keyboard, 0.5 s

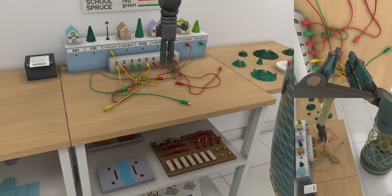R 90 396 1006, 1 100 -1, 3 -1 -100, 26. Camera 1299, 1 51 86, 100 -2 0

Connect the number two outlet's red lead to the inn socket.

> a26 f36 q1
